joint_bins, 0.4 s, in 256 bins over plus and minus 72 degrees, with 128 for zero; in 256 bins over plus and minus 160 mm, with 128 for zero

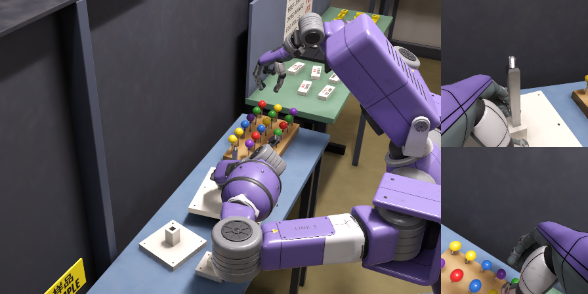R joints 134 69 -75 102 78 -82 33, 560 -329 217, 0 0 -100, 100 0 0, 28, tips 15 25 124, 24 68 125, 6 68 125, -10 40 66. L joints 122 41 -90 125 45 -68 112, 519 -3 92, 8 -50 -86, -99 -15 0, 37, tips 15 -21 124, 24 -73 125, 6 -73 125, -10 -40 66. Torso joints 299. Camera 50 1063 980, 36 -75 -55, -90 -44 2

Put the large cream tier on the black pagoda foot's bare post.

128 128 128 128 128 128 128 76 128 128 128 128 128 128 128 128 128 128 128 128 129 128 128 128 130 128 127 64 128 126 128 128 132 128 128 132 128 128 128 128 128
